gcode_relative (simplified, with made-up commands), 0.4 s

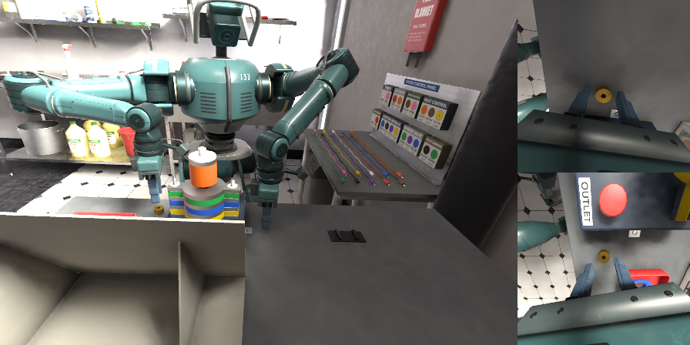R 341 -239 886, 1 0 -100, 100 -8 1, 37. L 459 38 840, 0 0 -100, 93 -37 1, 46. Base. Camera 968 -167 1253, -84 29 -45, 30 95 5

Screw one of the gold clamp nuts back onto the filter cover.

T1 G91 G1 X0.6 Y0.1 Z-36.8 A0.0 B0.0 C0.0 S46.3
